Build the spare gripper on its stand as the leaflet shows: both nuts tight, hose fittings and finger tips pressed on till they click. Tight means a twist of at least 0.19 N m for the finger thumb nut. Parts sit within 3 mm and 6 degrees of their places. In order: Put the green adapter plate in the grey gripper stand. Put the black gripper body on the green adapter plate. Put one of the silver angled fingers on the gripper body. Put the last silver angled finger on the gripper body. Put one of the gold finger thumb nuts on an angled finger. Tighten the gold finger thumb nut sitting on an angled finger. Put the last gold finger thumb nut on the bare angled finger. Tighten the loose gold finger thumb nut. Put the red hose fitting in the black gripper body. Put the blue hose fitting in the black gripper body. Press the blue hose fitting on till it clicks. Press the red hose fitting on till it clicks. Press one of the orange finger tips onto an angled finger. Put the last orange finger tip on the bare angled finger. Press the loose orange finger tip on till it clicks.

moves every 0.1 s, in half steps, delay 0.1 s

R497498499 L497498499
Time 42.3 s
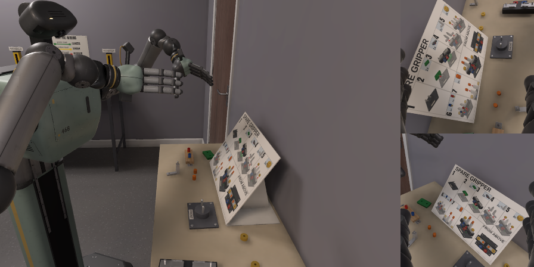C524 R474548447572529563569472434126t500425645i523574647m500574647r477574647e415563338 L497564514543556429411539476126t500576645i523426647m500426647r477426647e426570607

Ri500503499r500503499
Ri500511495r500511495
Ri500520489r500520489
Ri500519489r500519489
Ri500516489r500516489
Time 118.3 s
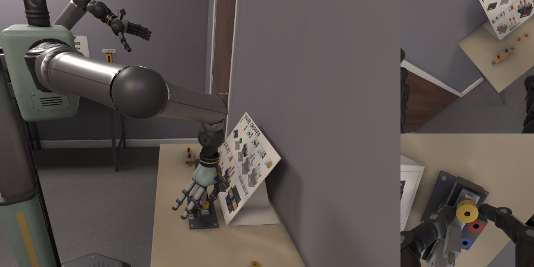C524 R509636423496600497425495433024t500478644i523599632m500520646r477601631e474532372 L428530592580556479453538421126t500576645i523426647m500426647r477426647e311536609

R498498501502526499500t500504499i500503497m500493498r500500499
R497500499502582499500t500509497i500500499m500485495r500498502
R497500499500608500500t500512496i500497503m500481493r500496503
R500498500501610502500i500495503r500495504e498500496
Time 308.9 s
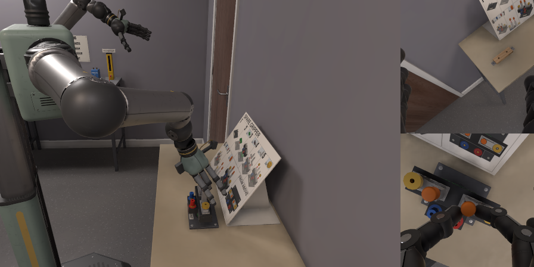C524 R507626433533593515557493418012t500486644i523578645m500515646r477578645e458535357 L428530592580556479453538421126t500576645i523426647m500426647r477426647e311535609

Rt500494500i500509496m500504500r500509495
Rt500492501i500513493m500505501r500514492
Rt500494501i500514492r500514492
Rt500497501i500513491r500513492
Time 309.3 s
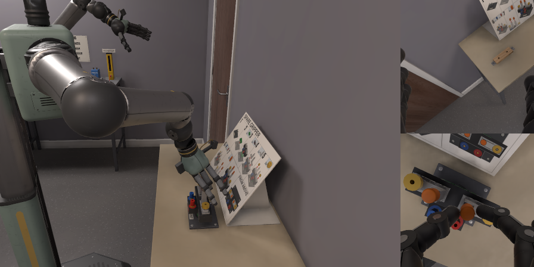C524 R508626433533593515557493418020t500481644i523586641m500519646r477585641e458535357 L428530592580556479453538421126t500576645i523426647m500426647r477426647e311535609

Ri500511492r500510492
Ri500508494r500508494
Ri500505496
hold
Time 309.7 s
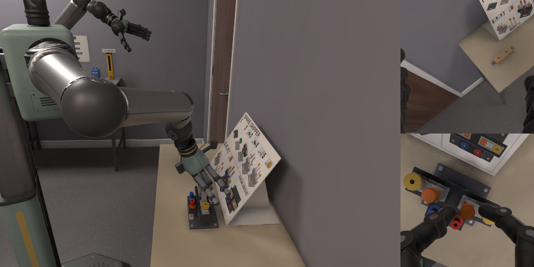C524 R508626433533593515557493418025t500478645i523600631m500520647r477598633e458535357 L428530592580556479453538421126t500576645i523426647m500426647r477426647e311535609

Ri500501499r500504496
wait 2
R500482500t500501500m500497500r500503498
R500468500t500507498i500498502m500489497r500502499
R499470498t500503500i500501500m500497500r500503497
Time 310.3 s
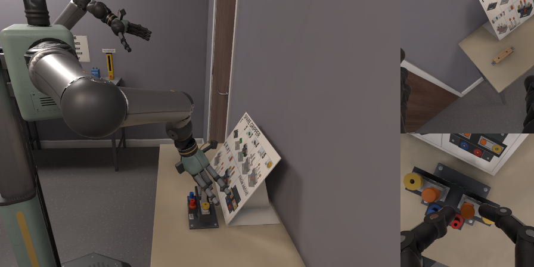C524 R508625433533593515557493418024t500478645i523602629m500520647r477600632e458534357 L428530592580556479453538421126t500576645i523426647m500426647r477426647e311535609

R499482498t500504500m500497500
R499490498t500503501m500498501r500501499
Rt500504501m500496501
Rt500504500m500496500
